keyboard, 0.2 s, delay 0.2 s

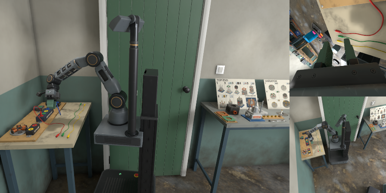R -601 475 1123, 9 81 -58, -5 59 81, 30. Base. Camera 631, 1 32 95, 100 -5 0

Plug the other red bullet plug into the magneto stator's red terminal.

> d10 f6 s12 k1 e6 l5
